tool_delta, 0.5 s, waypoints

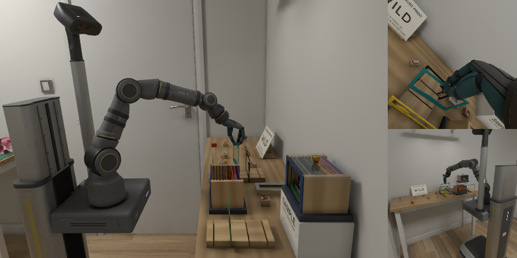R 164 335 1061, 5 100 0, 100 -5 -7, 0, tips 12 31 104, 20 43 106, 5 44 105. Base. Camera 1296, -1 24 97, 100 5 0

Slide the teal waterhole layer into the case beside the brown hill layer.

R500500493t500501500i499499499m500500500
